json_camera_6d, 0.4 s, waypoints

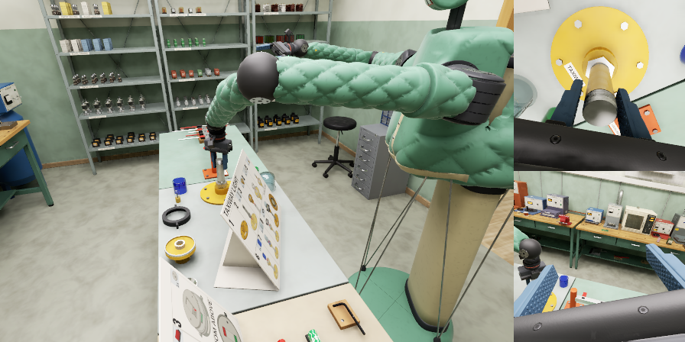R 35 -572 1415, -90 28 -34, -43 -70 57, 110. L -160 -23 1259, 2 89 46, -91 -17 38, 41. Base. Camera 1474, -2 -89 -46
{"right": {"position": [0.035, -0.572, 1.415], "rotation": [0.081, -0.655, -0.751, -0.430, -0.703, 0.566], "gripper": 0.110}, "left": {"position": [-0.160, -0.023, 1.259], "rotation": [-0.414, 0.425, -0.805, -0.910, -0.173, 0.377], "gripper": 0.041}, "base": [0.000, 0.000, 0.000]}

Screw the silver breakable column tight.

{"right": {"position": [0.035, -0.572, 1.415], "rotation": [0.081, -0.655, -0.752, -0.429, -0.703, 0.567], "gripper": 0.110}, "left": {"position": [-0.160, -0.024, 1.259], "rotation": [0.080, 0.454, -0.887, -0.997, 0.057, -0.060], "gripper": 0.026}, "base": [0.000, 0.000, 0.000]}
